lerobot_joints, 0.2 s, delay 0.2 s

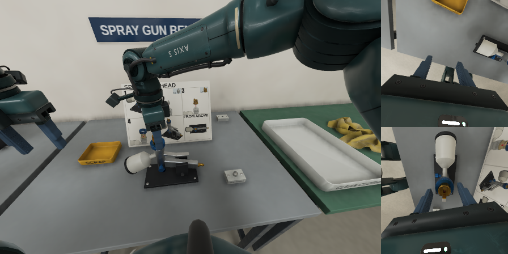R joints 130 -13 -119 73 -37 73 132, 406 124 192, -1 0 -100, 91 42 -1, 60. L joints 151 81 -121 121 -67 110 -122, 310 360 244, 0 0 -100, 28 -96 0, 59. Torso joints 362. Base. Camera 117 5 455, 80 4 -60, 5 -100 0
{"right_j1.pos": 130.4, "right_j2.pos": -13.4, "right_j3.pos": -119.2, "right_j4.pos": 72.7, "right_j5.pos": -37.4, "right_j6.pos": 73.1, "right_j7.pos": 131.9, "right_grip.pos": 55, "left_j1.pos": 151.3, "left_j2.pos": 81.0, "left_j3.pos": -121.2, "left_j4.pos": 121.1, "left_j5.pos": -66.6, "left_j6.pos": 110.4, "left_j7.pos": -121.8, "left_grip.pos": 54, "t1.pos": 362.4, "forward.pos": 0.0, "left.pos": 0.0, "turn_left.pos": 0.0}

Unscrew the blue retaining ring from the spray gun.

{"right_j1.pos": 128.8, "right_j2.pos": -13.7, "right_j3.pos": -120.0, "right_j4.pos": 73.9, "right_j5.pos": -38.8, "right_j6.pos": 70.8, "right_j7.pos": 132.7, "right_grip.pos": 52, "left_j1.pos": 151.3, "left_j2.pos": 80.9, "left_j3.pos": -121.2, "left_j4.pos": 121.1, "left_j5.pos": -66.6, "left_j6.pos": 110.4, "left_j7.pos": -121.8, "left_grip.pos": 54, "t1.pos": 362.2, "forward.pos": -0.2, "left.pos": -0.1, "turn_left.pos": 0.0}
